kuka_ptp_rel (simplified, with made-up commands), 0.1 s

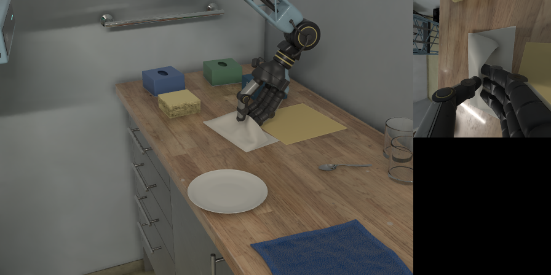R joints -7 80 -13 54 14 83 -17, 767 27 51, -58 1 -82, 80 21 -56, 0, tips 0 -14 177, 30 2 178, 0 8 180, -30 4 178. Torso joints 776. Camera 293 -1194 638, 25 86 -45, 96 -29 -2

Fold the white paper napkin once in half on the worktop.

PTP_REL {A1 0.13, A2 0.68, A3 0.05, A4 -1.56, A5 -0.02, A6 0.84, A7 0.24}
